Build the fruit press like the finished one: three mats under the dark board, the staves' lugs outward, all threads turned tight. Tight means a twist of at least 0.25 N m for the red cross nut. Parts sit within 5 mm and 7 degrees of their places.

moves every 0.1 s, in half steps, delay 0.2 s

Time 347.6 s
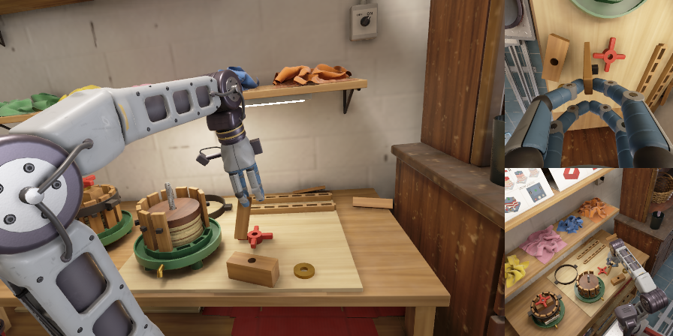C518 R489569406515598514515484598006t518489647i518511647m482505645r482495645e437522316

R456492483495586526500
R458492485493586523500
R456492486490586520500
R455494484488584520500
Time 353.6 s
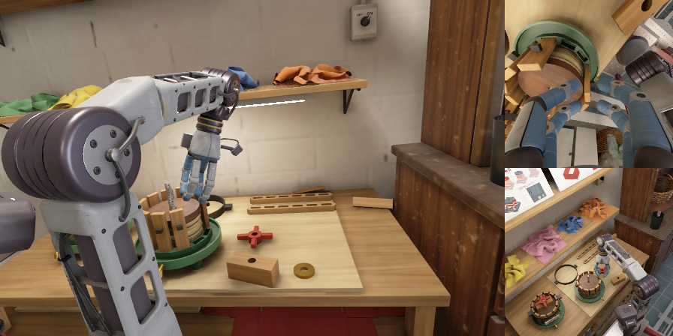C518 R459565410465592484538499408023t518481647i518519647m482519646r482481647e447519334

hold
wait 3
Rt500503501i500499501m500499501r500500501
Rt500516501i500499504m500494502r500501504
Rt500537497i500498507m500499508r500506507
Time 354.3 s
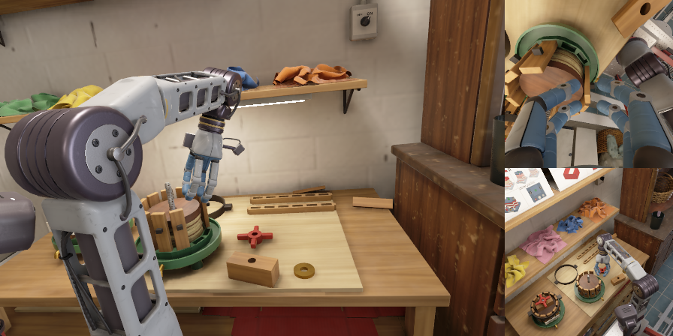C518 R459565410465592484538498408023t518481647i518519647m482519646r482481647e447519333

Rt500552486i500491507m500492508r500509507
Rt501544483i500490504m500492506
Rt501527485i500488501
Rt500521486m500495500r500505500
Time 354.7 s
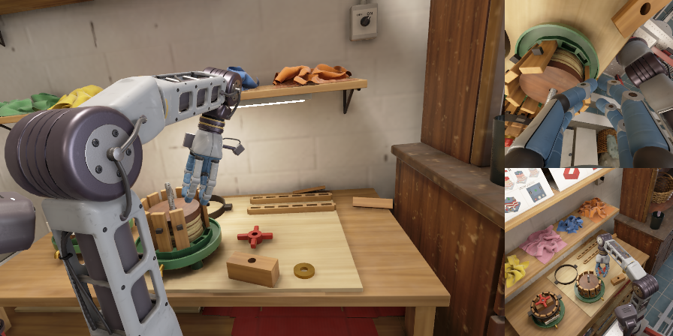C518 R459565410465592484538498408000t518517646i518525656m482517655r482485655e447519333

Rt499508494i500487499m500497499r500504499
Rt495504495i500475491m500495492r500512490
Rt489490501i500474475m500495476r500505476
Rt485480501i500482458m500500460r500500461
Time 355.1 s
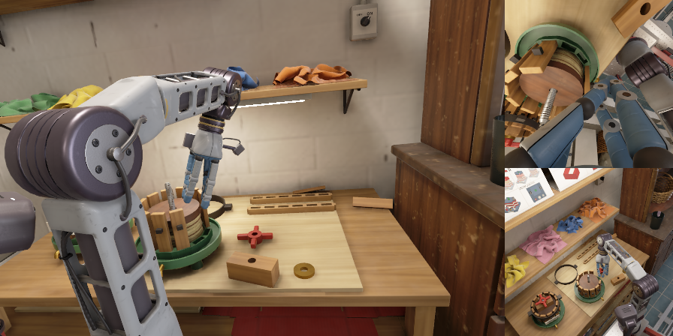C518 R459565410465592484538498408000t518522644i518531658m482509655r482492655e447519333

Rt487478502i500487457m500504459r500494461
Rt494487500m500503473r500494474
Rt497494500m500502490
Ri500502497m500502496r500497497
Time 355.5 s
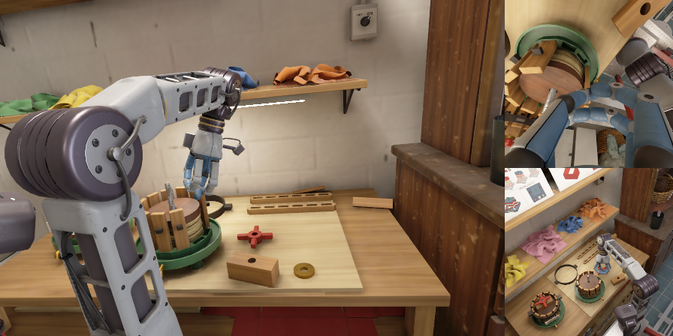C518 R459565410465592484538498408000t502501646i518510616m482509615r482493615e447519333

Rt499500500i500501498
Rt513463509i500492504r500499499
Rt514464510i500495505
Rt514466506i500505508
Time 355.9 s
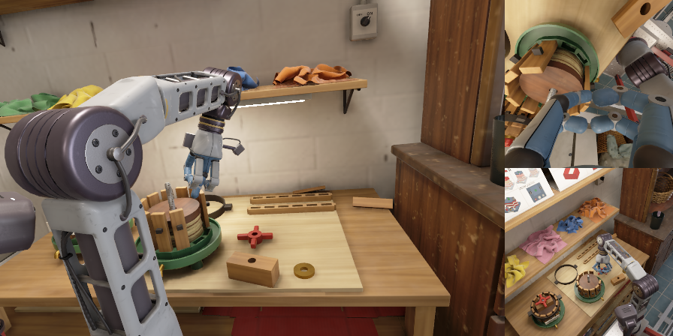C518 R459565410465592484538498408000t500498646i518512610m482511608r482489609e447519333

Rt509469498i500510508
Rt505470495i500510508
Rt503470492i500506507
Rt501479492i500504506
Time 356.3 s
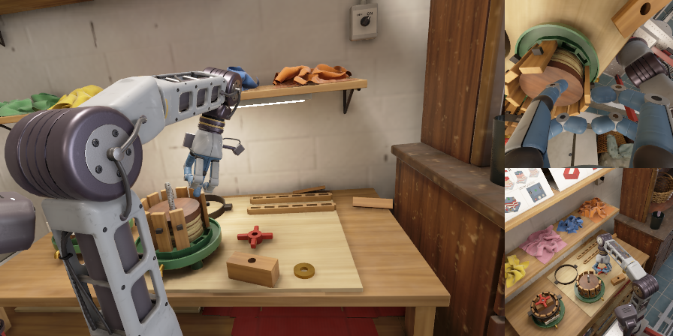C518 R459565410465592484538498408049t517450654i518515619m482511608r482489608e447519333

Rt500488495i500504506
Ri500504506
Ri500505506
Ri500505505
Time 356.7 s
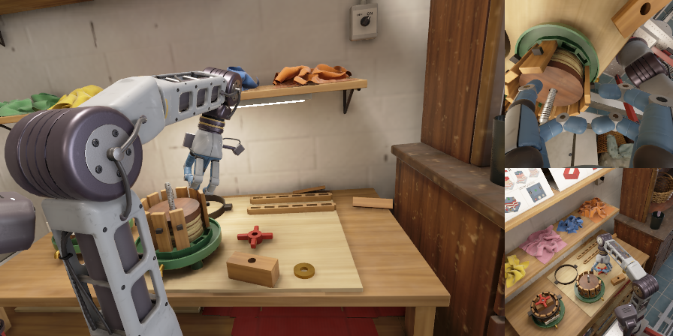C518 R459565410465592484538498408081t519424646i518521627m482511608r482489608e447519333

Ri500505505
Ri500505505
R510504510504492502500i500506505
R527508527514476502500i500506504
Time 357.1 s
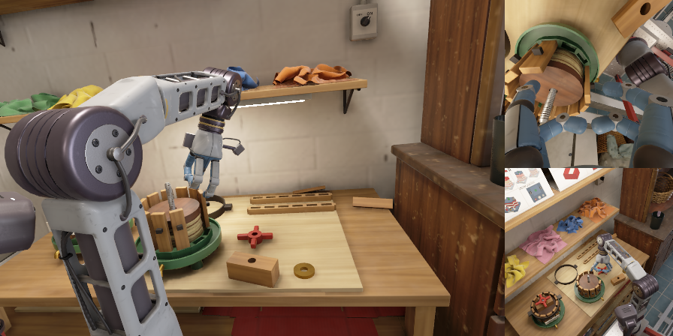C518 R459565410465592484538498408087t518424646i518527634m482511608r482489608e447519333

R542512541527456502500i500506504
R551512546540438502500i500506504
R554512549547426502500i500506504
R554514549547420499500i500506503
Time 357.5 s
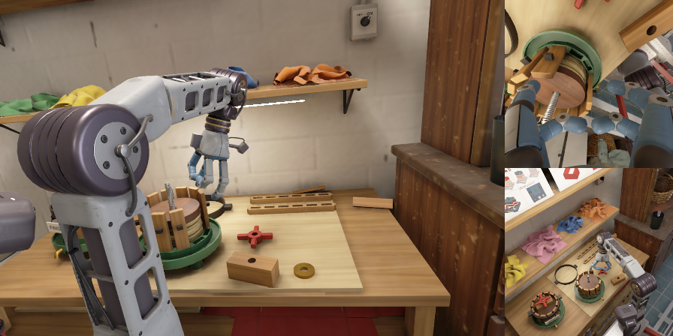C518 R464567416467594489557510419095t518424646i518534640m482511608r482489608e449519338

R551512546546420494500i500507503
R553514545547420492500i500507503
R554514547546420487500i500507502
R554516549546420484500i500507502
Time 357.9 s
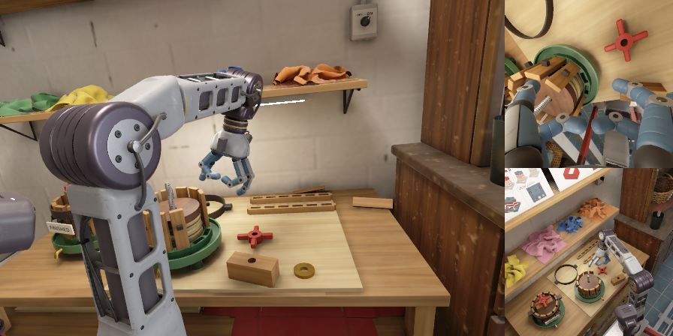C518 R475569426470595502590529468103t518424646i518542644m482511608r482489608e451519343

R555518551544420481500i500507502
R556520553543420477500i500507502
R559524553542420472500i500507501
R560524554541420471500i500508501
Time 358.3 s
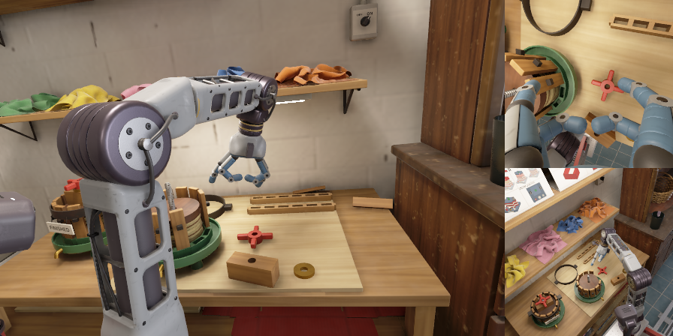C518 R487573437475596516594519529112t518424646i518551647m482511608r482489608e454519347

R561526559538422468500i500508500
R562528563536422465500i500508500
R562530563536422462500i500508500
R563530565534424459500i500508499
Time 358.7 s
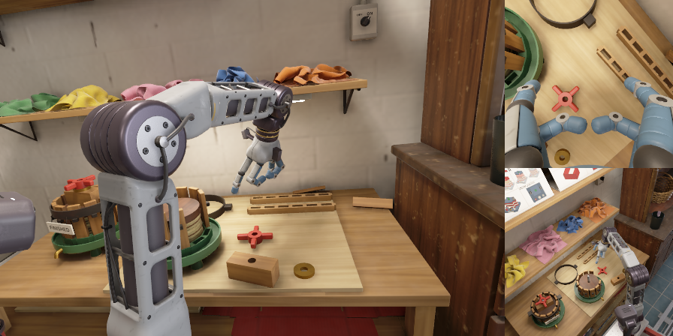C518 R499578449482593531564487576121t518424646i518561648m482511608r482489608e459520353

R562530566533424454500i500508499
R561530569530424451500i500508498
R559530568526426449500i500507499
R557528570524428446500i500504499
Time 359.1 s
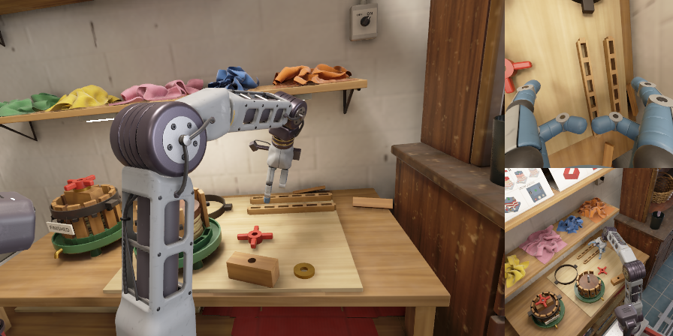C518 R512583463488589544508457590126t518424646i518571647m482511608r482489608e465522361

R554528569523428444500
R553526571520428441500
R550526570518428438500
R547526570516430436500
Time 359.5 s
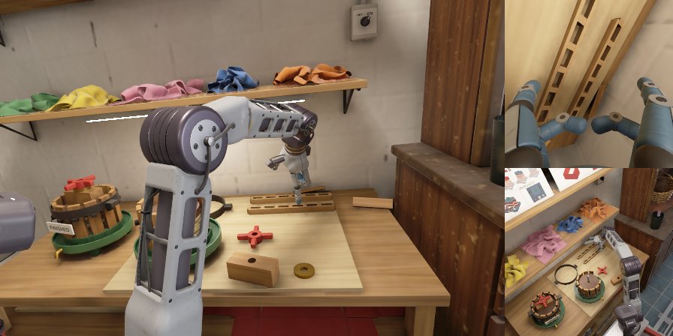C518 R524589477495584554448452570126t518424646i518576646m482511608r482489608e472526370

R547528570514432436500
R544526570512432435500
R539526563509440440500
R531528549506452449500
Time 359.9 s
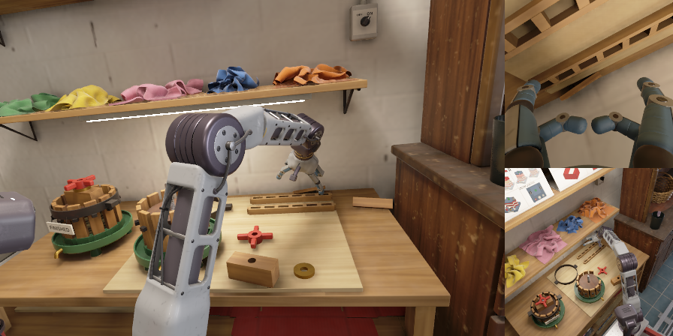C518 R534594492502579562406480529126t518424646i518576646m482511608r482489608e479531380

R519522534504470466500
R507510515502486483500
R502502503
hold
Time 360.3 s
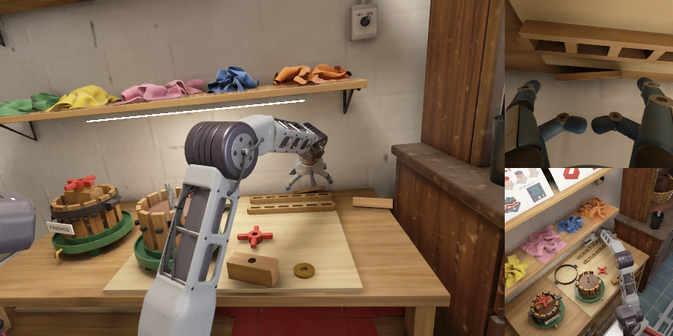C518 R540599502507575566400509499126t518424646i518576646m482511608r482489608e482535385

R500500500
R498508507501502502500
R498524520500504503500
R498538530498506504500
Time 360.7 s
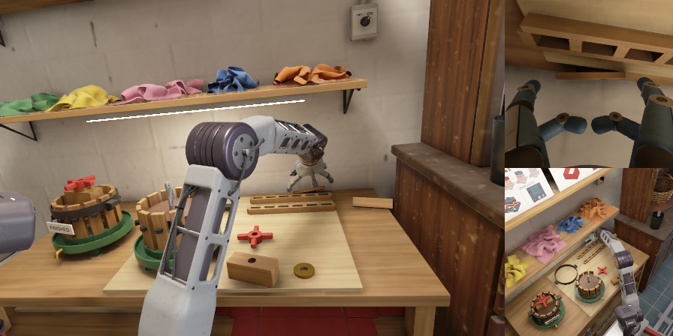C518 R540599502507574567401510499126t518424646i518576646m482511608r482489608e482535385

R500538533
R501528524
R501514512
hold
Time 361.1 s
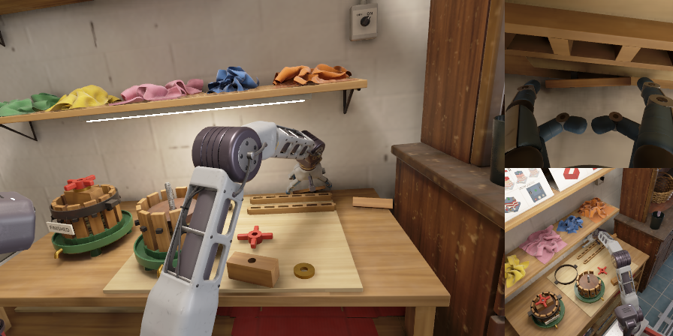C518 R540606508507575566400508502126t518424646i518576646m482511608r482489608e484539391

hold
R500502500
R500504500i500499501
hold
Ri500498501
hold
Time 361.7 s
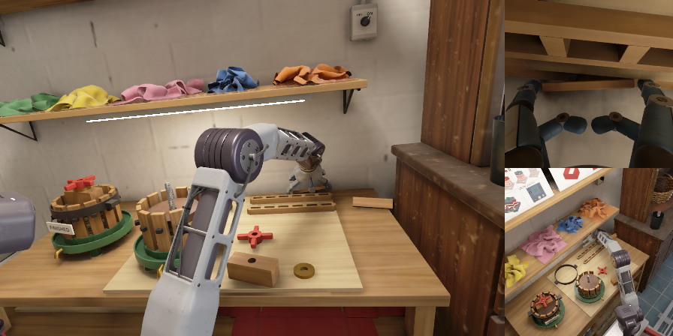C518 R540607508507575566400508502126t518424646i518576646m482511608r482489608e484539391

Ri500498500
hold
R502500499i500499499
R502498499
Ri500501500
R500498500
Ri500500502
hold
Rt500506501i500501500
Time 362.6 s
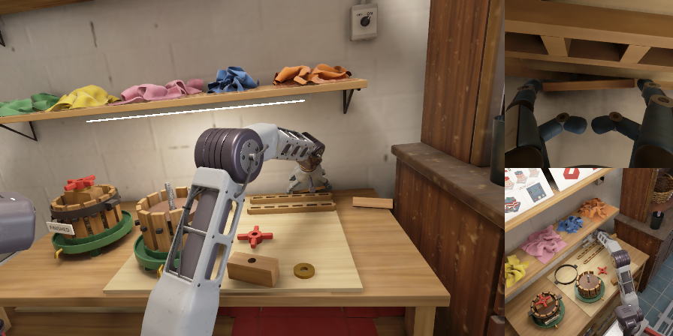C518 R540606508508575566400508502126t518424646i518576646m482511608r482489608e484539391

Rt500507502
Rt500511503i500501498
Rt500511502i500492502
Rt500509502i500486504
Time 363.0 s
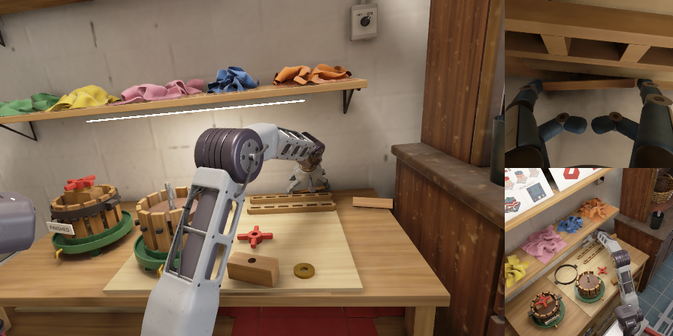C518 R540606508508575566400508502126t518431648i518576646m482511608r482489608e484539391

Rt500508501i500478506
Rt500507500i500476505
Rt500506500i500476505
Ri500476504
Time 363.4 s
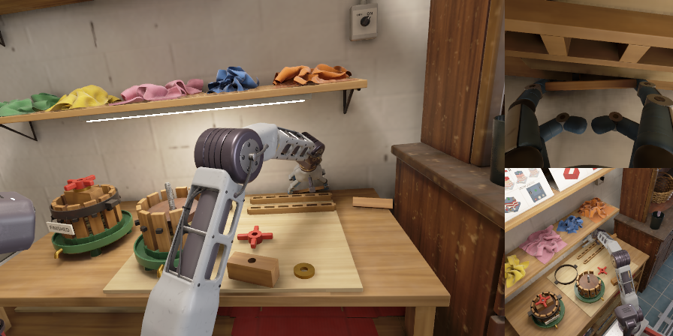C518 R540606508508575566400508502116t518435648i518567649m482511608r482489608e484539391

Ri500476504
hold
Rt500511502
Rt500512502
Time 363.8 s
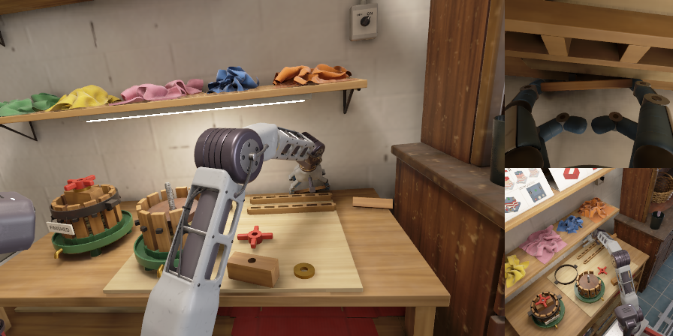C518 R540606508508575566400508502115t518431647i518562650m482511608r482489608e484539391

R500498500
R500488500
R500478500
R500472500
R499476498
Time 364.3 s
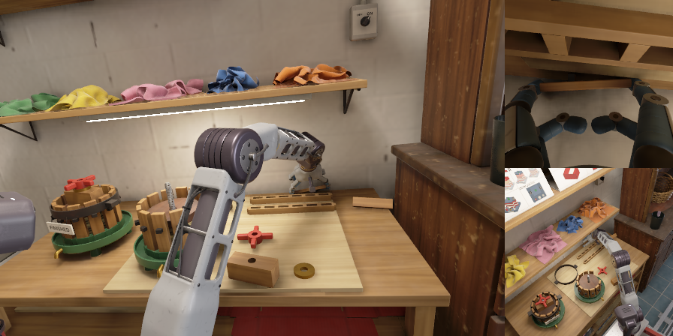C518 R540605508508575566400508502115t518431646i518562650m482511608r482489608e484539391

R500484500
hold
hold
hold
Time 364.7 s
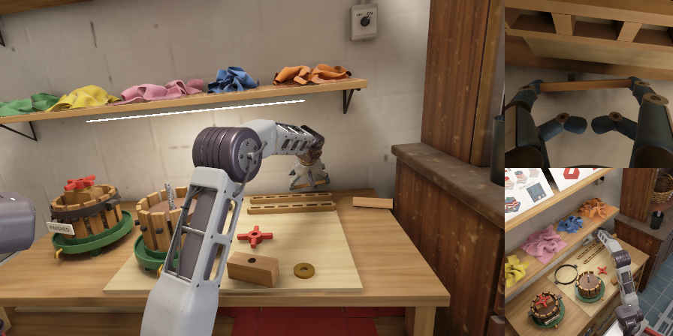C518 R540601508508575566400509502115t518431646i518562650m482511608r482489608e483538390

R496492475499498498500
R491484449498496494500
R487468421493494491500
R484464408487492487500
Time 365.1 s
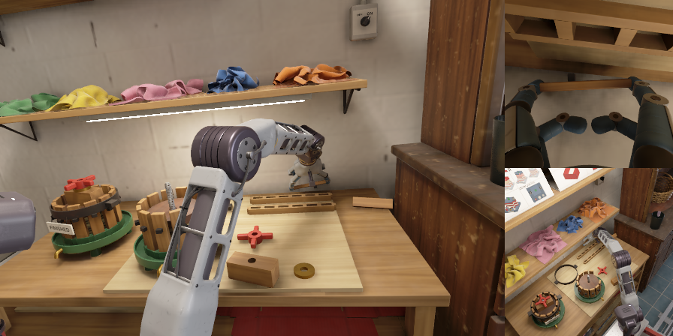C518 R539599503508575565401510501115t518431646i518562650m482511608r482489608e482535386

R484462398482488486500
R481470398475486484500
R478480398466484486500
R474490396461484485500
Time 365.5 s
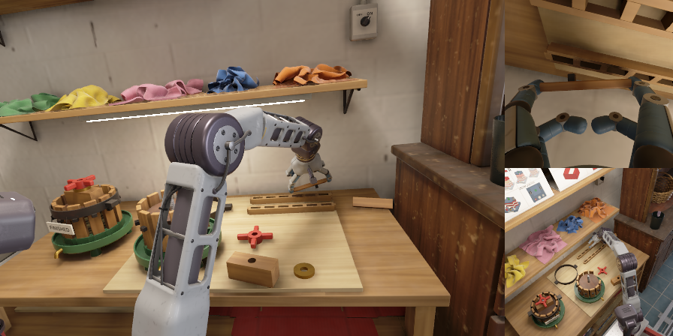C518 R536593484511581557402519491115t518431646i518562650m482511608r482489608e474527373

R474502396456484486500
R471508398452482487500
R470514399447480488500
R467518402447478488500
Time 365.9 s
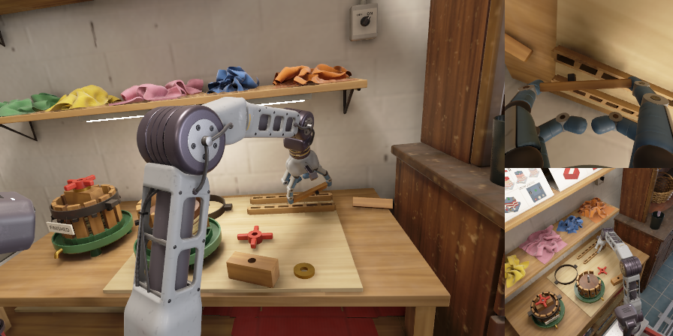C518 R530593462515593534406524474115t518431646i518562650m482511608r482489608e467523365

R466520405446478489500
R467520409443478489500
R468522413441478490500
R470524419445480492500
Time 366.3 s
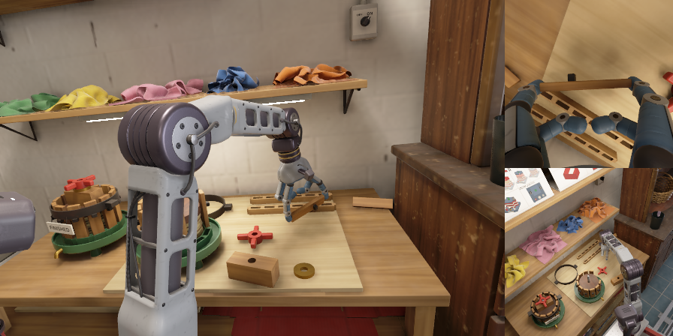C518 R524597441520598501414518452115t518431646i518562650m482511608r482489608e463522362

R477524434454484493500
R483522452465488494500
R490514475480492498500
R495504491
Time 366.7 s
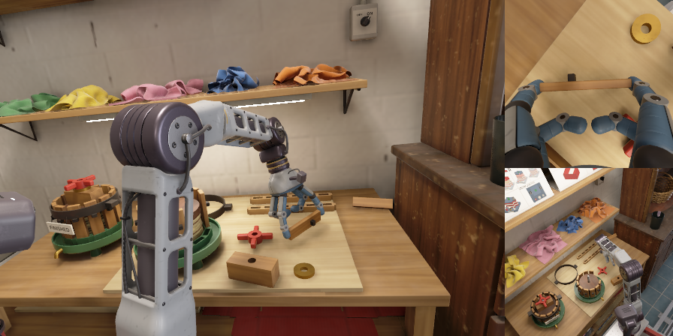C518 R519601426527592473421505439115t518431646i518562650m482511608r482489608e461522362

hold
hold
R496514498495502504500
R495528497493504508500
R495534497495504506500
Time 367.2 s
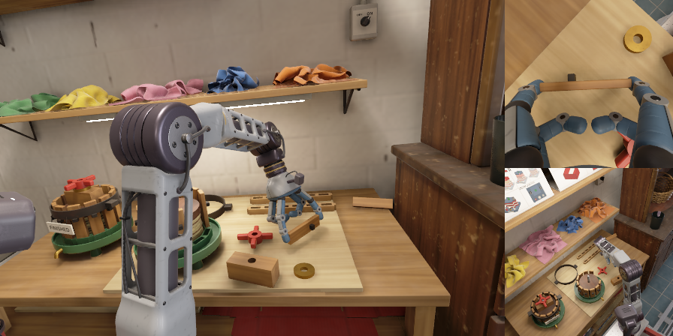C518 R519602425527592470422503437115t518431646i518562650m482511608r482489608e461522363

R499528498498502504500
R500518500
hold
hold
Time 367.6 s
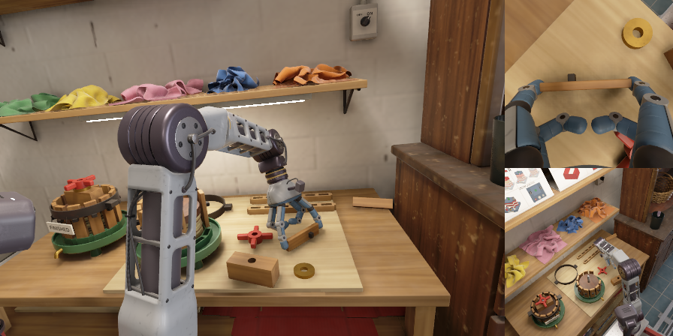C518 R518608424523592467421498439115t518431646i518562650m482511608r482489608e463523366

Rt500496500i500503501
Rt500489497
Rt500491498i500501501
Rt500492497i500505499
Rt499500500i500509497
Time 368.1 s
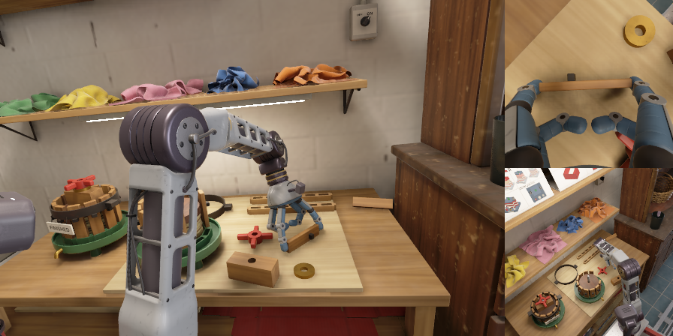C518 R518608424523591467421498439125t519424645i518565651m482511608r482489608e463523366

Rt500502501i500510496
Ri500508496
hold
Rt500500501
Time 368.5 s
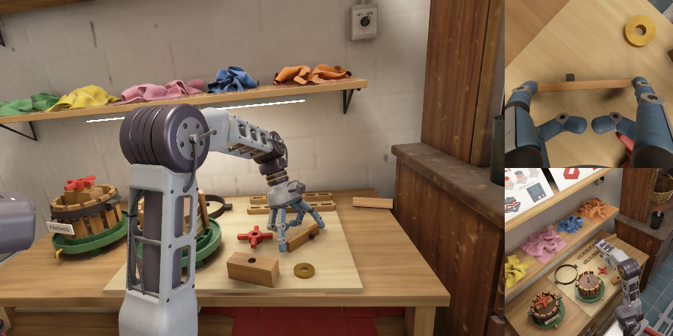C518 R518608424523592467421498439126t518422644i518573648m482511608r482489608e463523366

hold
Ri500501499
hold
R500496500
R500480500
R500462500
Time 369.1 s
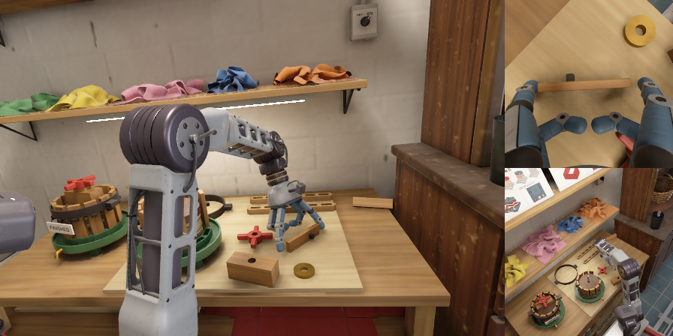C518 R518608424523592467421498439126t518423645i518577646m482511608r482489608e463523366

R500452500
R500454500
R500472500
R500490500
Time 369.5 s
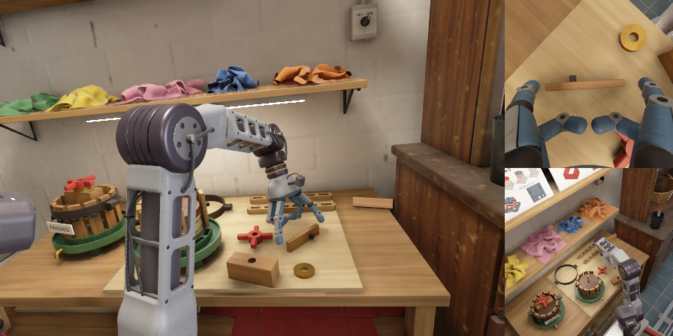C518 R518601424523592467421498439126t518423645i518577645m482511608r482489608e462522364

hold
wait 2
Rm500503511r500496511
Rt500501500i500498501m500520531r500480531
Rt500503501i500497501m500546538r500454538
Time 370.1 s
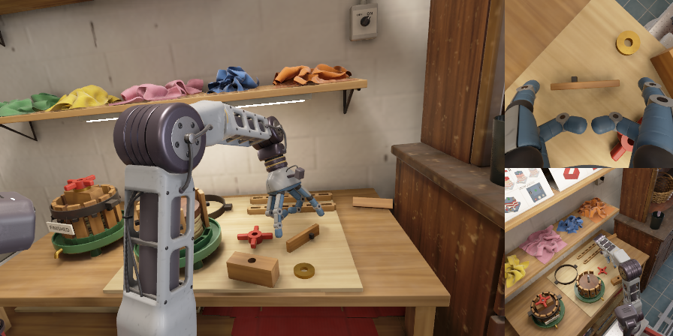C518 R518598424523592467421498439126t518423646i518577645m482511608r482489609e461522363

Rm500556526r500444526
Rm500541510r500460509
Rm500523500r500477499
Rm500509499
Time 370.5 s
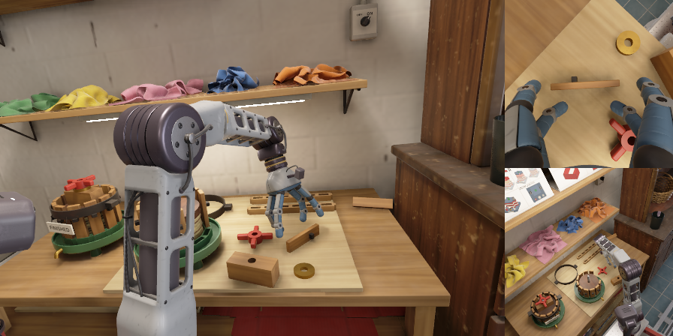C518 R518598424523592467421498439126t518426646i518575646m482560648r482440649e461522363

hold
R501500502502502499500t500505500i500498500m500499499r500502499
R511500504508512497500t500509500i500494500m500495500r500506500
R521500507512522496500t500511500i500491500m500492500r500509500
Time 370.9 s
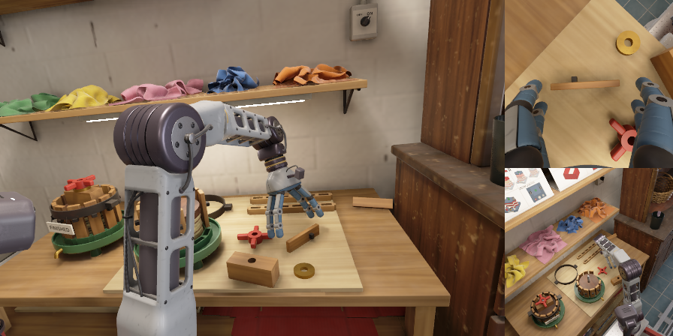C518 R518598424523592467420498439126t518427647i518574646m482573647r482427647e461522363

R523498507516530495500t500510500i500490500m500490500r500510500
R519498505518534494500t500508500i500490500m500489500r500511500
R515496503518534494500t500506500i500489500m500489500r500511500
R515498503516534495500t500504500i500489500m500490500r500511500
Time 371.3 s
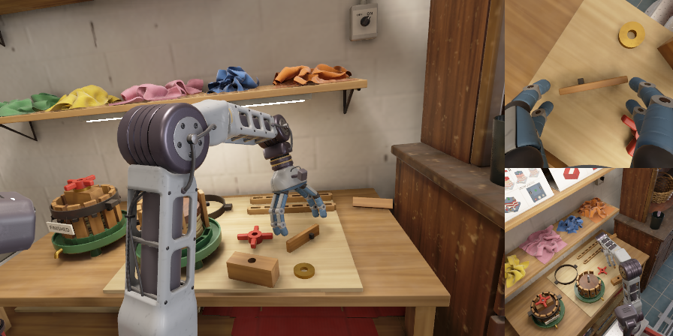C518 R522598426521594473411507456106t518440647i518562647m482562647r482439647e463522363

R516498505515534496500t500504500i500489500m500489500r500511500
R516496505515536496500t500506500i500489500m500489500r500511500
R514496505516536498500t500507500i500488500m500489500r500511500
R515496503514536499500t500508500i500488500m500489500r500512500
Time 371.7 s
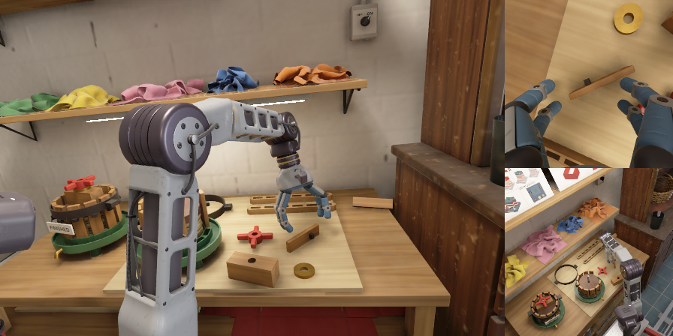C518 R525597427518596478403513480087t518446647i518549647m482549647r482452647e464522363

R515496503512536499500t500508500i500488500m500489500r500512500
R515496506512538499500t500508500i500488500m500488500r500512500
R514496505512538499500t500508500i500488500m500488500r500512500
R514498505510538500500t500509500i500488500m500488500r500512500
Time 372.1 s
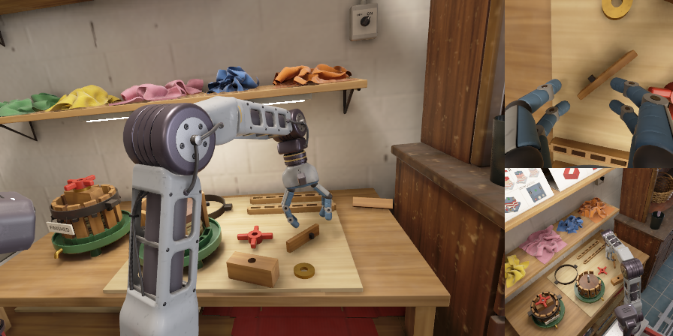C518 R528597428514598483401515507063t518456647i518535647m482536647r482466647e466523363

R514498505510538500500t500510500i500490500m500488500r500506500
R515500506511538501500t500510500i500495500m500494500r500505500
R515502506510536503500t500511500i500496500m500495500r500504500
R513504507510536503500t500511500
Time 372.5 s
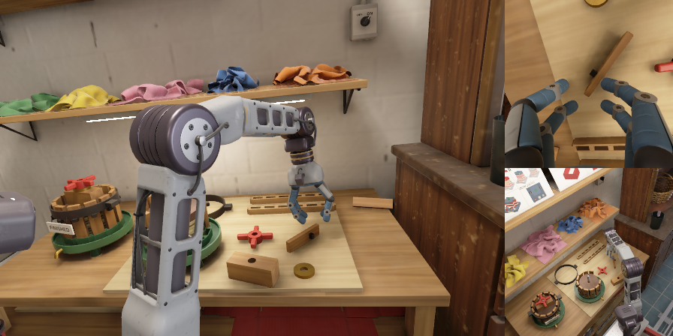C518 R530596429510599488407513535039t518468647i518523647m482523647r482475647e468523363

R515504506510536503500t500510497i500485495m500485495r500515495
R515506506510536503500t500501500i500499500m500499500r500501500
R515510506511536504500t500501500m500502500
R513510507511536504500
